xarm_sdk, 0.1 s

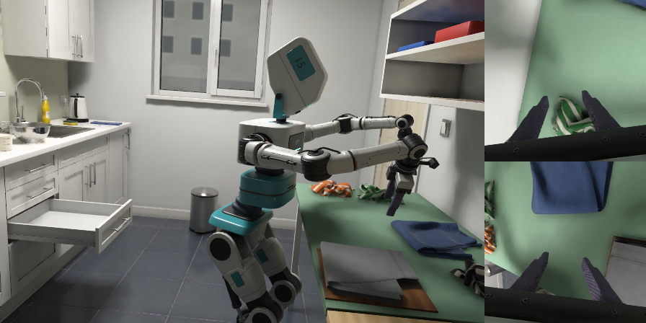R 536 -119 970, -19 46 -87, 25 -83 -49, 70. L 569 440 972, 17 19 -97, -64 -72 -26, 70. Base. Camera 603 -1514 1353, -41 89 -20, 90 43 7
right.set_servo_cartesian([536.1, -119.0, 969.7, -150.4, 2.6, 18.2])
right.set_gripper_position(467)
left.set_servo_cartesian([569.1, 440.3, 972.4, -164.8, -0.1, -41.4])
left.set_gripper_position(467)
base.move(0.0, 0.0, 0.0)

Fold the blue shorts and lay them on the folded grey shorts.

right.set_servo_cartesian([537.3, -117.9, 969.3, -150.6, 2.7, 17.2])
left.set_servo_cartesian([569.1, 437.4, 971.8, -164.8, -0.1, -41.7])
